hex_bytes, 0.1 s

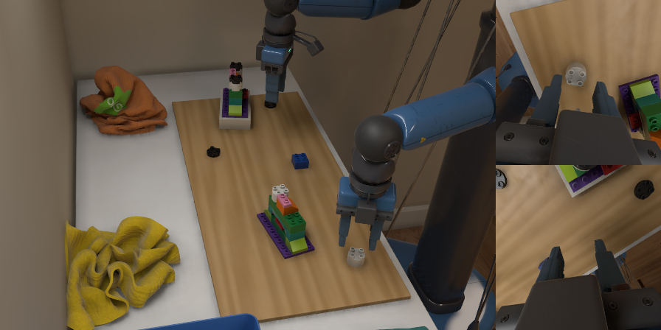R 87 694 1188, 0 100 0, 31 0 95, 43. L 226 757 778, 0 100 0, -99 0 16, 43. Base. Camera 825, 2 61 79, 100 -4 0

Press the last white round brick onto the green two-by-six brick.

8708D583E7FA7FC9DB8A98008008008008008008A8800800800
